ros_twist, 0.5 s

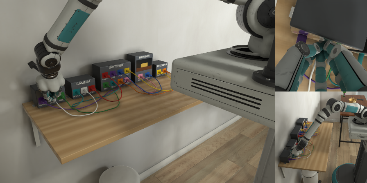R 708 345 978, 56 -14 -82, -47 -87 -18, 1, tips 0 -9 147, 11 -3 150, 6 9 152, -4 5 149, -13 -4 151. Base. Camera -161 588 1336, 71 -59 -38, -63 -77 1

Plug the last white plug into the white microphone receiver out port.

twist: {linear: {x: -0.005, y: 0.006, z: 0.004}, angular: {x: 0.00, y: 0.00, z: 0.00}}
gripper: {position: 0.000}
thumb: {thumb_x: 0.000, thumb_y: -0.017, thumb_z: 0.004}
index: {index_x: 0.020, index_y: -0.005, index_z: 0.004}
middle: {middle_x: 0.012, middle_y: 0.014, middle_z: 0.005}
ring: {ring_x: -0.009, ring_y: 0.016, ring_z: 0.005}
little: {little_x: -0.020, little_y: -0.005, little_z: 0.003}
cmd_vel: {linear: {x: 0.000, y: 0.000}, angular: {z: 0.000}}
